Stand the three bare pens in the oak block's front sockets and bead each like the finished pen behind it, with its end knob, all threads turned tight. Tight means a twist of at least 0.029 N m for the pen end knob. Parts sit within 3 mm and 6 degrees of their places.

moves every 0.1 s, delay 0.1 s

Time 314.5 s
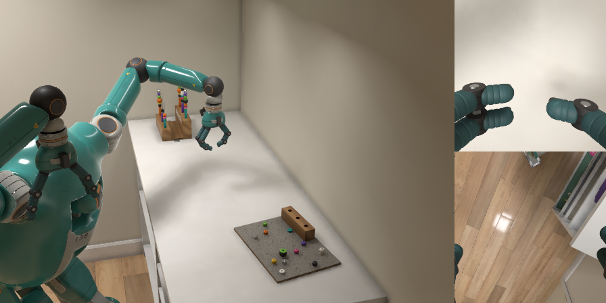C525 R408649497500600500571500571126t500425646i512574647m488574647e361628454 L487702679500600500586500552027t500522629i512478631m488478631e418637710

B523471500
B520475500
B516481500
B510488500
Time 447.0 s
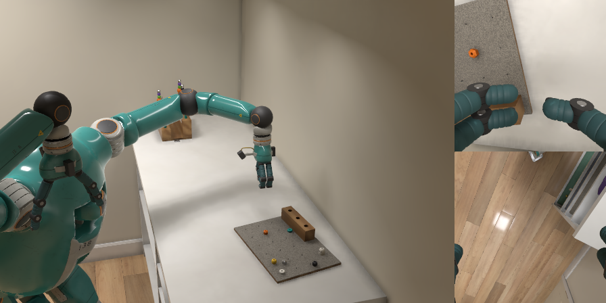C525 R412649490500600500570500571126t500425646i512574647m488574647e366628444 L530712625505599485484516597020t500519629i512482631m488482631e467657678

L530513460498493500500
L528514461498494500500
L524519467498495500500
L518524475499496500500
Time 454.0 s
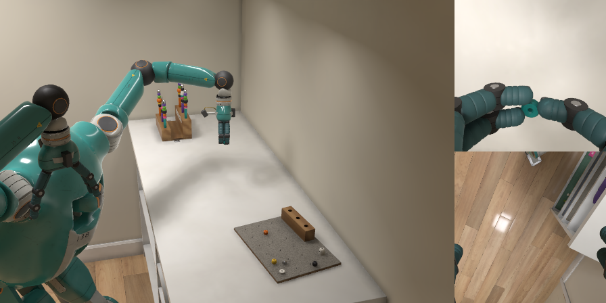C525 R407649502500600500571500571126t500425646i512574647m488574647e361628457 L495702692500598481498519598007t500515629i512494629m488488631e420640714

B472535500
Lm500505499 B472535499
B474534499
B475532500
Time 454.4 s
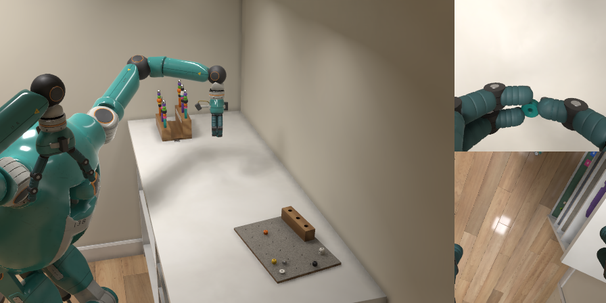C525 R400649521500600500571500571126t500425646i512574647m488574647e354628475 L488702710500598481498519598007t500515629i512494629m488488632e414640731

B478528500
B481524500
B485519500
B489513500
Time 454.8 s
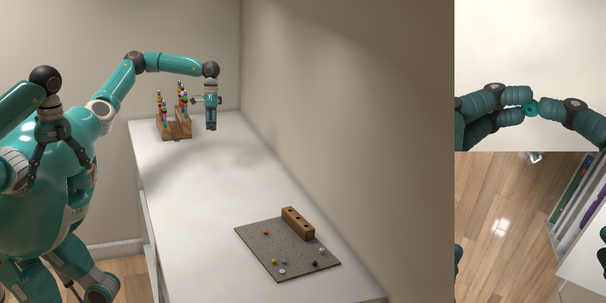C525 R394649536500600500571500571126t500425646i512574647m488574647e348628490 L482702725500598481498519598006t500515629i512494629m488488633e408640746

B494507499
hold
hold
hold
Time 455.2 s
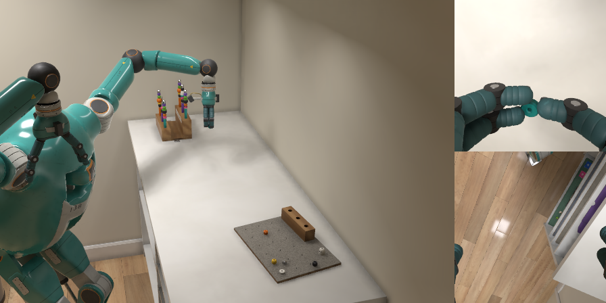C525 R392649540500600500571500571126t500425646i512574647m488574647e346628495 L480702729500598481498519598006t500515629i512494629m488488633e406640751

hold
hold
L494498508500501500500
L487495517500503500500
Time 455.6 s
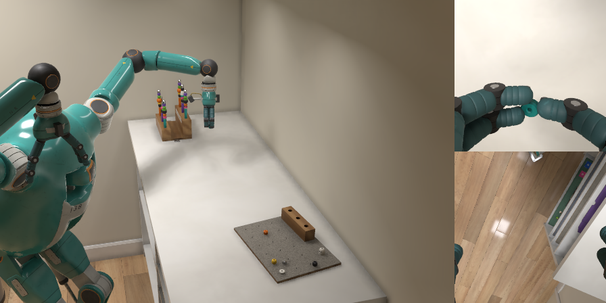C525 R392649540500600500571500571126t500425646i512574647m488574647e346628494 L480702729500598481498519598006t500515629i512494629m488488633e406640751

L480491526500504500500
L475489533500506500500
L471488537500507500500
L470487539500507500500
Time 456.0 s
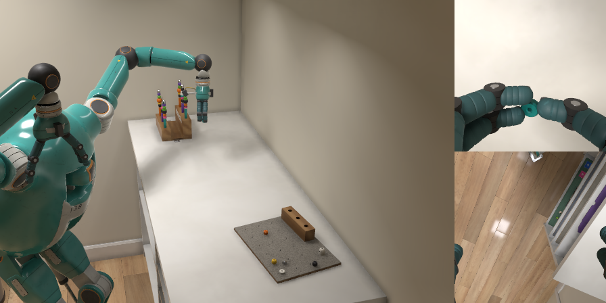C525 R392649540500600500571500571126t500425646i512574647m488574647e346628494 L472699740499598481504519598006t500515629i512494629m488488633e398636751

L470487540500506500500e476496501
L470487540500506500500e479498501
L470488539500507500500e482498500
L470488540501507500500e484498500
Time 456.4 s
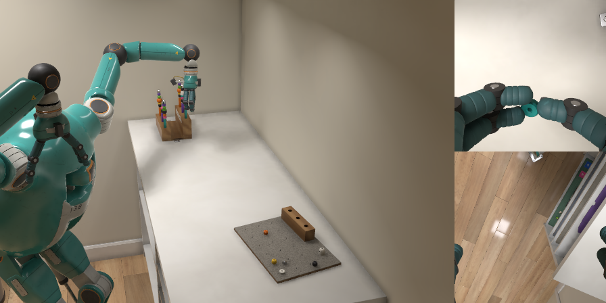C525 R392649540500600500571500571126t500425646i512574647m488574647e346628494 L459693757498598481514520597006t500515629i512494629m488488633e388634751

L470487540501507500500
L469488540500507500500
L470492540500507501500
L470496541500507501500
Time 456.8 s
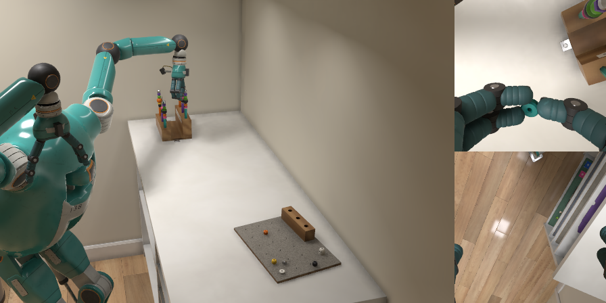C525 R392649540500600500571500571126t500425646i512574647m488574647e346628494 L445688774496598481524519595006t500515629i512494629m488488633e381633751

L471502541500507500500
L472508540500507500500m500506496e502510504
L476513536501507500500e505513506
L480516531501506500500
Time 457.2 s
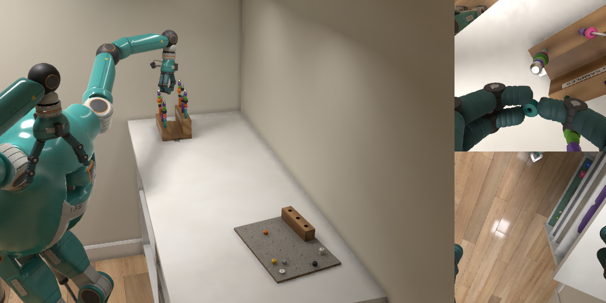C525 R392649540500600500571500571126t500425646i512574647m488574647e346628494 L432688792494598481534520592006t500515629i512494629m488488633e382635752

L485513524500504500500
L490508516500503500500
L495504508
hold
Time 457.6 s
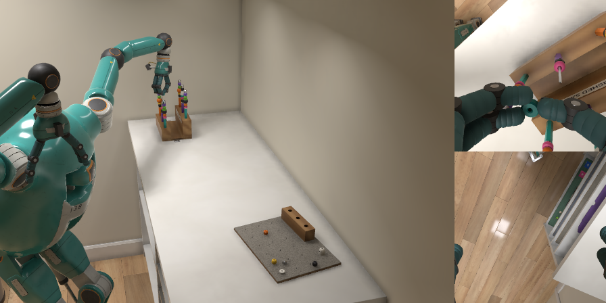C525 R392649540500600500571500571126t500425646i512574647m488574647e346628494 L425694803493598481540520589006t500515629i512494629m488488632e385640754

hold
hold
hold
L498500507500500499500
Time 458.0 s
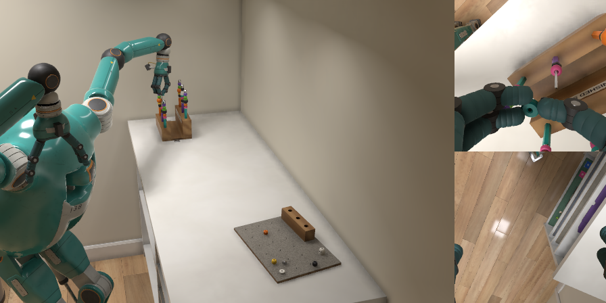C525 R392649540500600500571500571126t500425646i512574647m488574647e346628494 L425694804492598482540520589006t500515629i512494629m488488632e385640754

L496501514500500497500
L497502515500499497500
L498502512500499498500
L499504507500500499500
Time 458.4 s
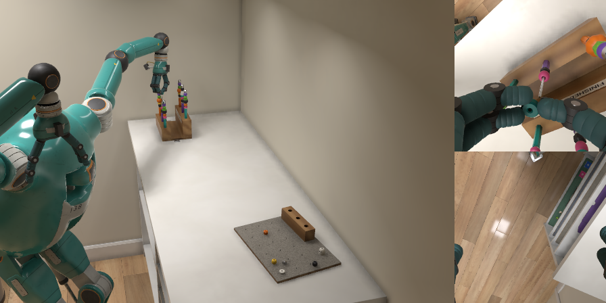C525 R392649540500600500571500571126t500425646i512574647m488574647e346628494 L423695809496598481540519590006t500515629i512494629m488488632e389642755

L499505502
L499506500
L500506500
L501506500
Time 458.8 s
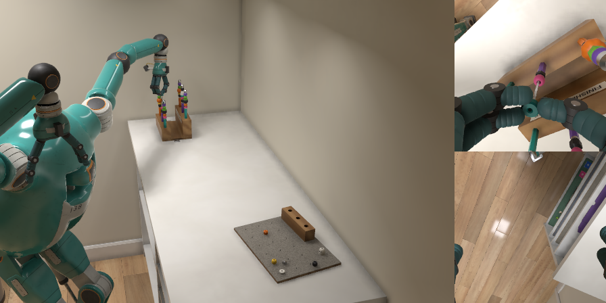C525 R392649540500600500571500571126t500425646i512574647m488574647e346628494 L423697810496598481541519589006t500515629i512494629m488488632e390644755

L500506500
hold
L500501500
hold
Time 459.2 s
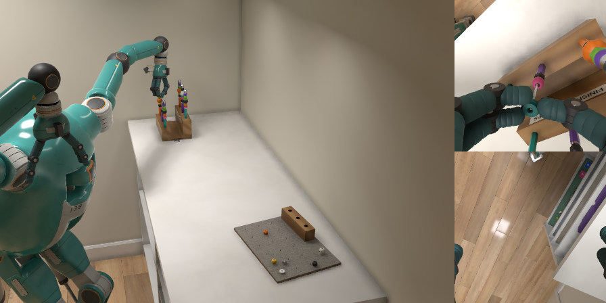C525 R392649540500600500571500571126t500425646i512574647m488574647e346628494 L423699810496598481541519590006t500515629i512494629m488488632e389644755

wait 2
L500507500
L500513500
L500517500
L500519500
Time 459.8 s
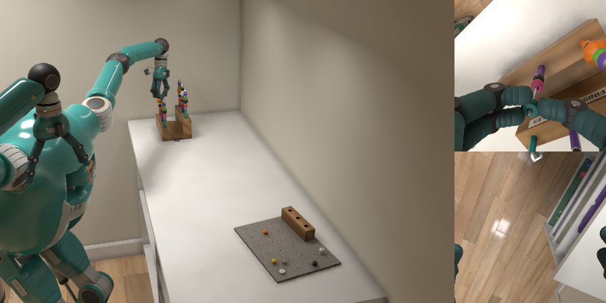C525 R392649540500600500571500571126t500425646i512574647m488574647e346628494 L423702810496598481541519589006t500515629i512494629m488488632e389645756

L500517500
L499512500
L499506500
hold
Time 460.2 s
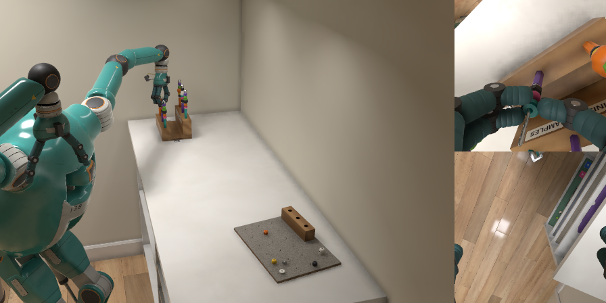C525 R392649540500600500571500571126t500425646i512574647m488574647e346628494 L423709810496598481541519589006t500515629i512494629m488488632e388647756

hold
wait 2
Lt500498499m500503499
Lt500500499m500501500
Lt500502500i500498500m500498500
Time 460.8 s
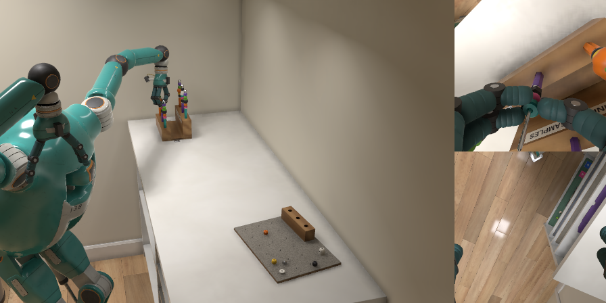C525 R392649540500600500571500571126t500425646i512574647m488574647e346628494 L423709810496598481541519589006t500515630i512494629m488488632e388647756

Lt500503500i500497500m500497500
Lt500504500i500495500m500495500
Lt500506500i500489501m500493499
Lt500503500
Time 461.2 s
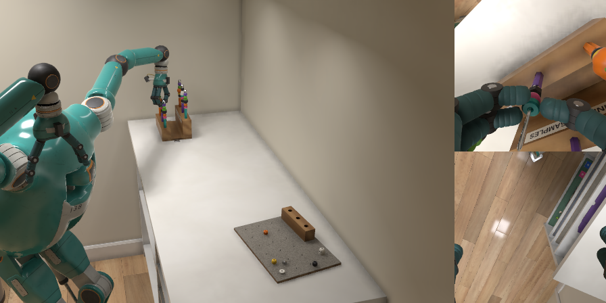C525 R392649540500600500571500571126t500425646i512574647m488574647e346628494 L423709810496598481541519589012t500517629i512491629m488485632e388647756

Li500492501m500497499
Li500496501
hold
hold
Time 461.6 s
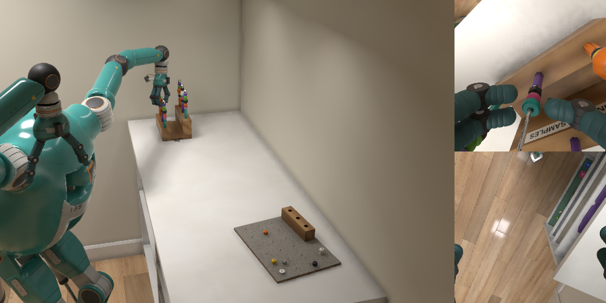C525 R392649540500600500571500571126t500425646i512574647m488574647e346628494 L423709810496598481541519589023t500521629i512481630m488481631e388647756

hold
L500494500502500500500
L500484500505500499500
L500472498508500498500
L500460497512500498500e471476491
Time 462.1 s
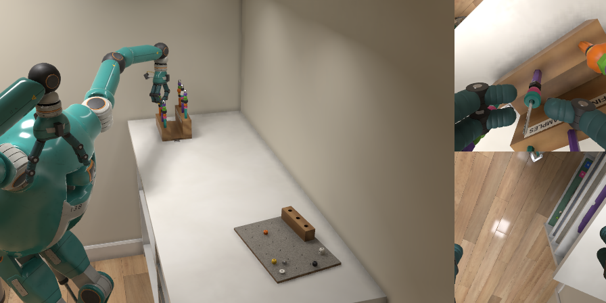C525 R392649540500600500571500571126t500425646i512574647m488574647e346628494 L423704810497599486541514590023t500521629i512481630m488481631e385644756

L505456489511500498500e473476489
L514460476507500498500e482478489
L521470465e489482490
L524480459e494486492
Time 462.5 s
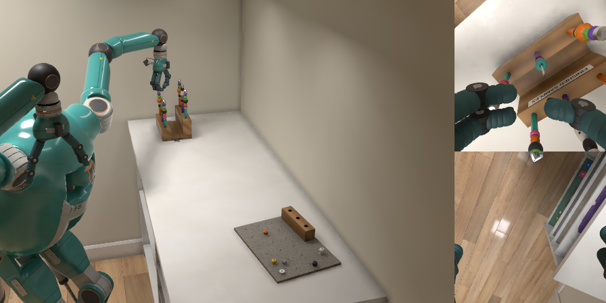C525 R392649540500600500571500571126t500425646i512574647m488574647e346628494 L427687803500600500541500591023t500521629i512481630m488481631e375634751

L526490456500500500500e497490494
L527499455e500493496
L527504454e503495498
L527507455e506497499
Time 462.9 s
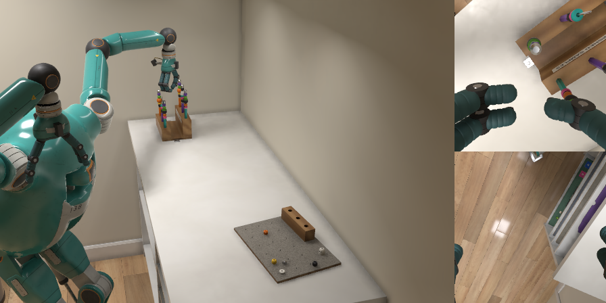C525 R392649540500600500571500571126t500425646i512574647m488574647e346628494 L439683784500600501541499591023t500521629i512481630m488481631e373629748

L527508455e510498500
L527509455e513499501
L527509454e516500502
L527508455e520502502
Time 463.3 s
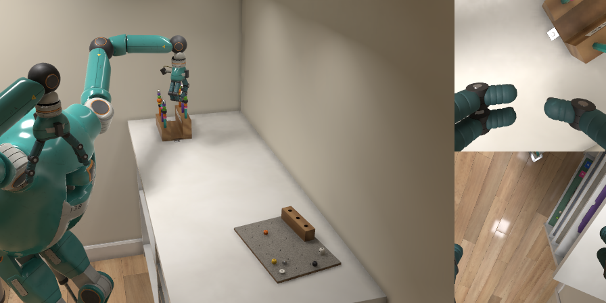C525 R392649540500600500571500571126t500425646i512574647m488574647e346628494 L451687764500600501541499591023t500521629i512481630m488481631e377627748

L526508457
L523508460
L519506467
L514504477
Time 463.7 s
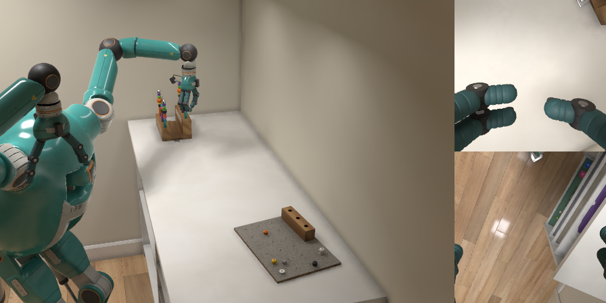C525 R392649540500600500571500571126t500425646i512574647m488574647e346628494 L461690745500600500541500591023t500521629i512481630m488481631e386628749

L509502486
hold
hold
hold
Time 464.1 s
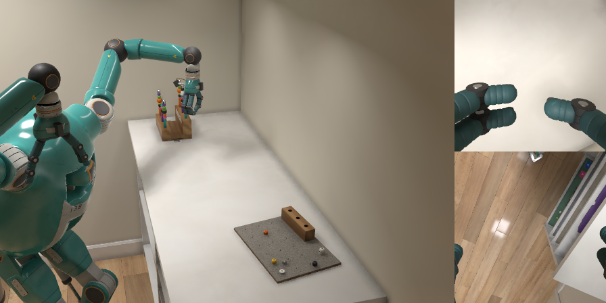C525 R392649540500600500571500571126t500425646i512574647m488574647e346628494 L465691740500600500541500591023t500521629i512481630m488481631e390629749

B501499500
L500500500 B503496500
B505493500
B508490500
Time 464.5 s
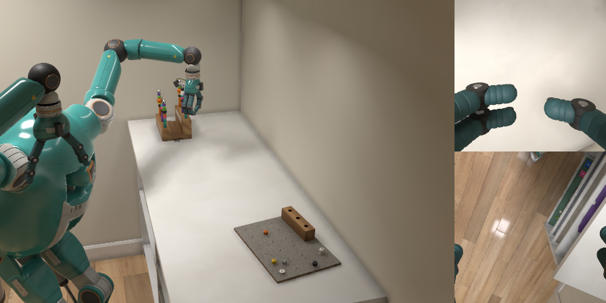C525 R392649539500600500571500571126t500425646i512574647m488574647e346628494 L465691739500600500541500591023t500521629i512481630m488481631e391629748

B511486500
B514483499
B516480499
B518477500
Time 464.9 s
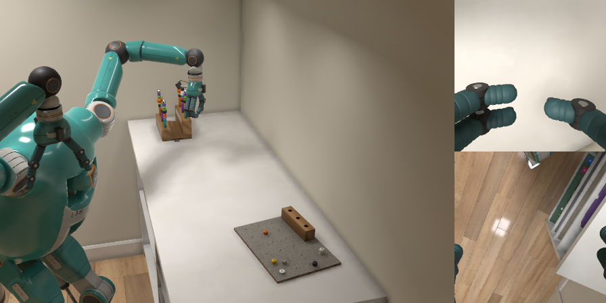C525 R395649531500600500571500571126t500425646i512574647m488574647e349628487 L468691731500600500541500591023t500521629i512481630m488481631e393629741

B520474500
B522472500
B524470499
B526468499
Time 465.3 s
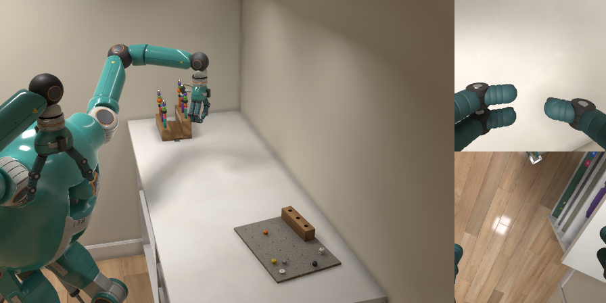C525 R400649517500600500571500571126t500425646i512574647m488574647e354628474 L473691717500600500541500591023t500521629i512481630m488481631e398629728

B528466499
B528464500
B529462500
B530462499
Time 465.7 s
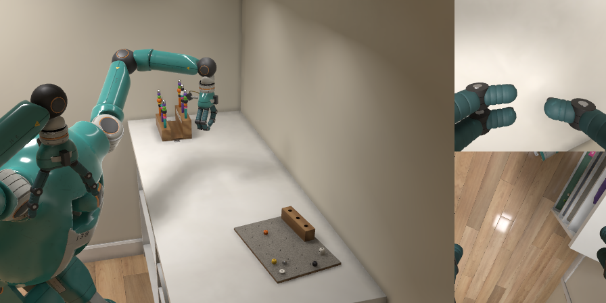C525 R408649499500600500571500570126t500425646i512574647m488574647e361628456 L481691699500600500541500591023t500521629i512481630m488481631e406629710

B531462499
B531462499
B530461500
B530462500
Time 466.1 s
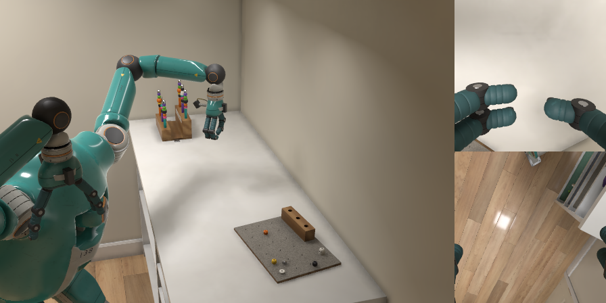C525 R415649478500600500571500570126t500425646i512574647m488574647e368628436 L489691678500600500542500591023t500521629i512481630m488481631e414629690

B530463499
B529464499
B527465499
B526467500
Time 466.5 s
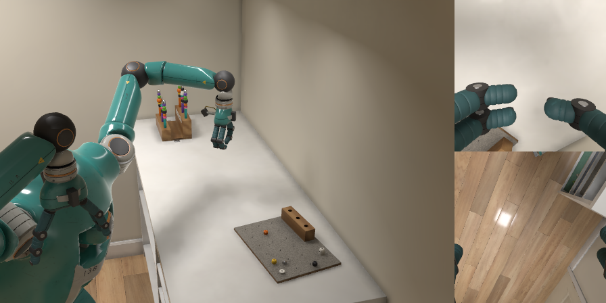C525 R423649459500600500571500570126t500425646i512574647m488574647e375628416 L497691658500600500542500591023t500521629i512481630m488481631e422629670

B524469500
B523471499
B521473499
B519476500
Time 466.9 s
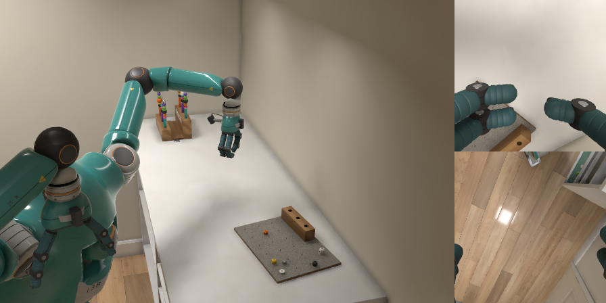C525 R428649443500600500572500570126t500425646i512574647m488574647e381628399 L503691642500600500542500591023t500521629i512481630m488481631e428629653

B517479500
B515482500
B512486500
B509489500
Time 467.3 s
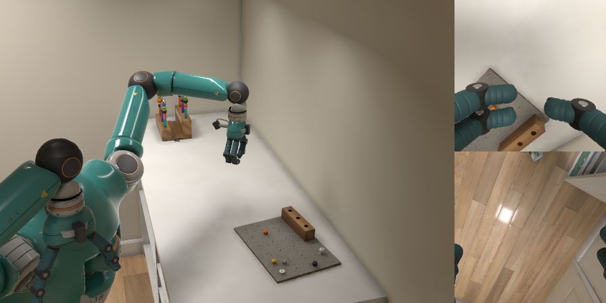C525 R432649432500600500571500570126t500425646i512574647m488574647e386628388 L507691631500600500542500591023t500521629i512481630m488481631e432629642

B506492499
B503495499
hold
hold
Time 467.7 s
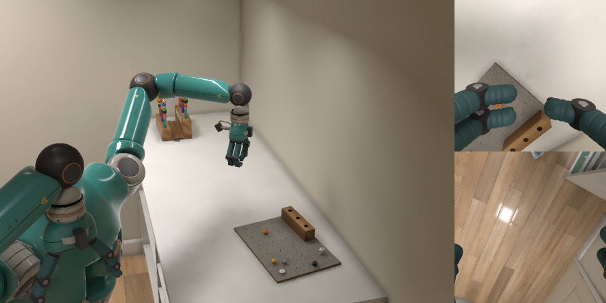C525 R433649428500600500572500570126t500425646i512574647m488574647e387628384 L508691628500600500542500591023t500521629i512481630m488481631e434629637

hold
hold
hold
L507504493
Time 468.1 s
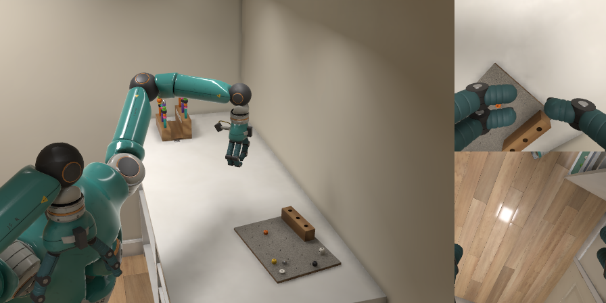C525 R433649429500600500572500570126t500425646i512574647m488574647e387628384 L508691628500600500542500591023t500521629i512481630m488481631e434629637

L515509486
L524513479
L530516473
L533519470
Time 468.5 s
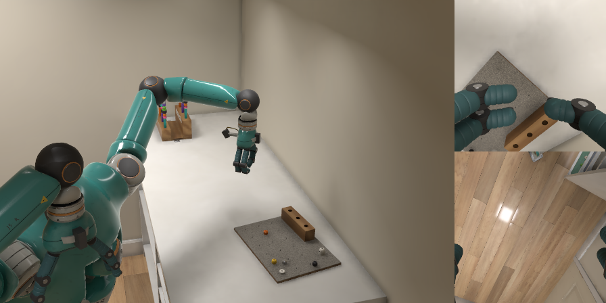C525 R433649428500600500572500570126t500425646i512574647m488574647e387628384 L516695621500600500542500591023t500521629i512481630m488481631e441632638

L535520468
L536520468
L536520468500500500500
L535521467
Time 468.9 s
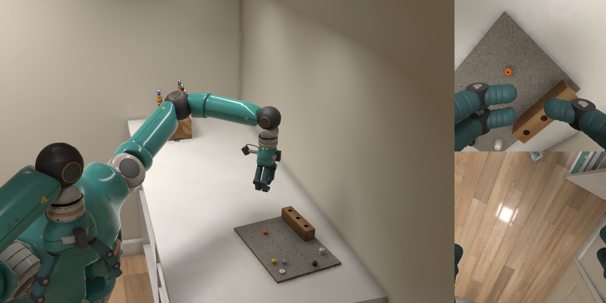C525 R433649428500600500572500570126t500425646i512574647m488574647e387628384 L532704607500600500542500591023t500521629i512481630m488481631e460643637

L535520467500499500500e541530480
L535520468
L535520467500500500500
L534521468
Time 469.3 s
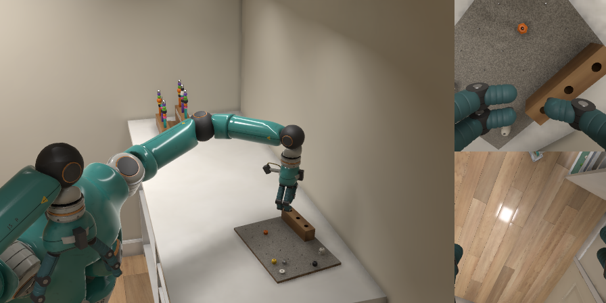C525 R433649428500600500572500570126t500425646i512574647m488574647e387628384 L547713593500600500542500591023t500521629i512481630m488481631e479658628

L535520468
L535520468
L534521468
L528525474
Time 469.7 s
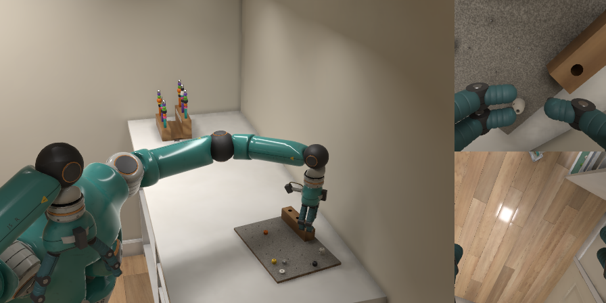C525 R433649428500600500572500570126t500425646i512574647m488574647e387628384 L563721579499600500542500591023t500521629i512481630m488481631e494667612

L520528481
L511525490
L505519496500500500500
L501510500
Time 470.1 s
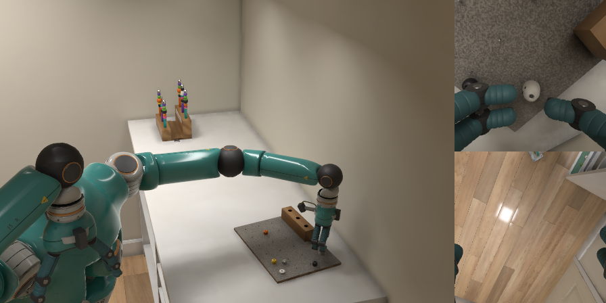C525 R433649428500600500572500570126t500425646i512574647m488574647e387628384 L571732572500600500542500591023t500521629i512481631m488481631e501674599

hold
hold
L500500500
L501501500
L501506501
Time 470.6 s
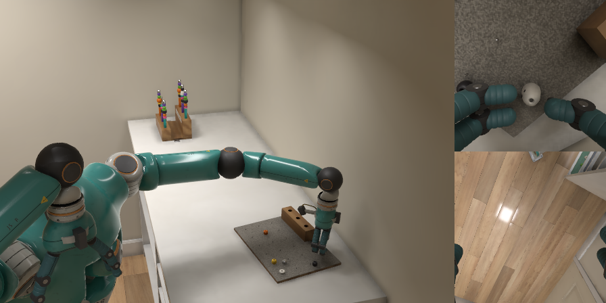C525 R433649428500600500572500570126t500425646i512574647m488574647e387628384 L571734572500600500542500591023t500521629i512481630m488481631e501675598

L502511502
L501514502
L500513500
L500508500
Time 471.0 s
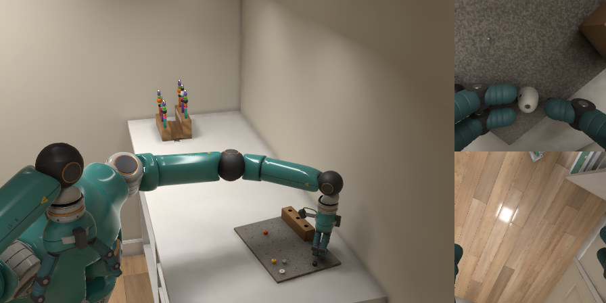C525 R433649428500600500572500570126t500425646i512574647m488574647e387628384 L572738572500600500542500591023t500521629i512481631m488481631e501677598

hold
hold
Lt500495500i500504500m500504500
Lt500494500i500505500m500505500
